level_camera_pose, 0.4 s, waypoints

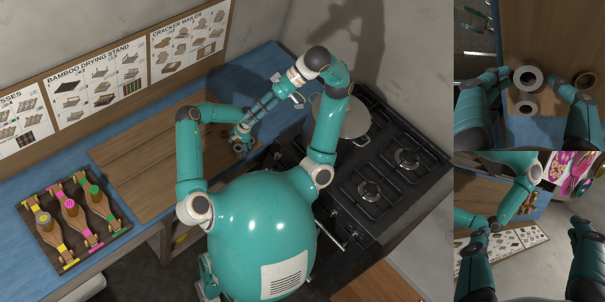R 210 964 777, -62 75 -25, -29 -51 -81, 126, tips 0 -75 146, 12 74 147, -12 74 147. L 262 1566 1050, -1 100 -1, -66 0 75, 60, tips 0 39 146, 12 -37 147, -12 -38 147. Base. Camera 1600, 11 83 54, 99 -13 0
R552741444438575475471449419126t500500500i500500500m500500500 L566892512499600499434500575060t500500500i500500500m500500500 B500500500

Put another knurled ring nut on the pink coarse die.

L566892512500600499434501575051t500495500i500505500m500505500
